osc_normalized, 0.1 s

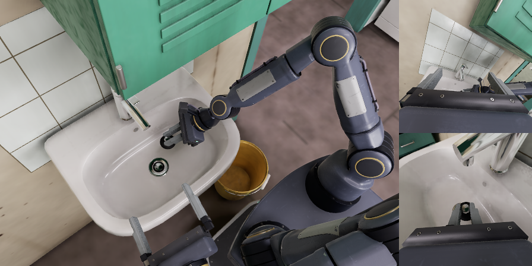R 500 147 937, 39 62 -68, 84 -54 0, 20. L 277 335 1235, 97 -25 -7, -21 -91 37, 110. Camera 128 414 1862, 31 -34 -89, -67 -74 5

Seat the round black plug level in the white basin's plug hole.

[-0.045, 0.016, -0.065, -0.002, -0.002, 0.012, 1.00, 0.000, 0.000, 0.000, 0.000, 0.000, 0.000, -1.00]
